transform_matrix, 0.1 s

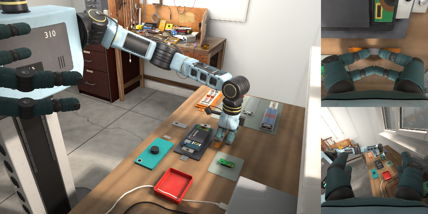R 454 -185 430, 14 98 -11, 94 -17 -28, 112, tips 19 -66 131, 19 66 131, -19 66 131, -19 -66 131. L 561 360 -3, -1 0 -100, -6 100 0, 14, tips 19 15 110, 19 -16 110, -19 -5 104, -19 5 104. Base. Camera 740 -343 531, -48 73 -49, 83 55 1
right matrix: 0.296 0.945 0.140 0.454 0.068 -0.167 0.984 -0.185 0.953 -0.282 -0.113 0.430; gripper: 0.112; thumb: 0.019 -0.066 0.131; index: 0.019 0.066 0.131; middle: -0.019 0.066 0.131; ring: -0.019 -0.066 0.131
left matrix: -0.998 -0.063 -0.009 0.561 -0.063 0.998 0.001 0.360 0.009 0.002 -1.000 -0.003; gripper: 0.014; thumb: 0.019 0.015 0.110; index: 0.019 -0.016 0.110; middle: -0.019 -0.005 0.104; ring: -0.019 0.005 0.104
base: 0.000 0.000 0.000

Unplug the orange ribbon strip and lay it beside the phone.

left matrix: -0.998 -0.064 -0.006 0.561 -0.064 0.998 0.004 0.360 0.006 0.004 -1.000 -0.004; gripper: 0.000; thumb: 0.019 0.002 0.101; index: 0.019 0.005 0.091; middle: -0.019 0.003 0.097; ring: -0.019 -0.004 0.097
